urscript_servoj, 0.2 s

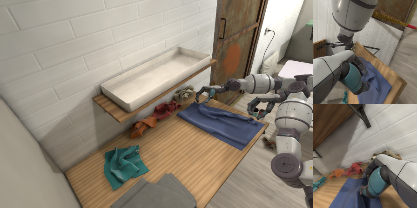R joints 36 58 -6 95 73 -23 54, 799 -494 60, 53 70 -47, 82 -58 5, 29, tips 21 33 153, 29 83 155, 6 83 154. L joints 81 -17 -87 103 -4 -114 26, 468 -367 64, 48 43 -77, -67 75 0, 29, tips 21 -33 153, 30 -83 155, 6 -83 155. Torso joints 373. Base. Camera 825 540 844, 23 -76 -61, -97 -20 -11
servoj([0.6332, 1.0183, -0.1067, 1.6517, 1.2812, -0.4002, 0.9360]) # right
rq_move(192) # right
set_thumb([0.021, 0.033, 0.153]) # right
set_index([0.029, 0.083, 0.155]) # right
set_middle([0.006, 0.083, 0.154]) # right
servoj([1.4135, -0.3019, -1.5124, 1.7894, -0.0614, -1.9816, 0.4510]) # left
rq_move(193) # left
set_thumb([0.021, -0.033, 0.153]) # left
set_index([0.030, -0.083, 0.155]) # left
set_middle([0.006, -0.083, 0.155]) # left
set_torso([0.373])
set_base([0.000, 0.000, 0.0000])

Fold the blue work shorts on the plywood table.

servoj([0.6278, 1.0547, -0.0841, 1.7176, 1.0782, -0.5024, 1.0676]) # right
rq_move(161) # right
set_thumb([0.021, 0.024, 0.153]) # right
set_index([0.029, 0.091, 0.155]) # right
set_middle([0.006, 0.092, 0.154]) # right
servoj([1.4298, -0.3073, -1.4699, 1.7993, -0.0066, -1.9983, 0.4980]) # left
rq_move(166) # left
set_thumb([0.021, -0.025, 0.153]) # left
set_index([0.030, -0.091, 0.155]) # left
set_middle([0.006, -0.091, 0.155]) # left
set_base([0.000, 0.000, 0.0001])
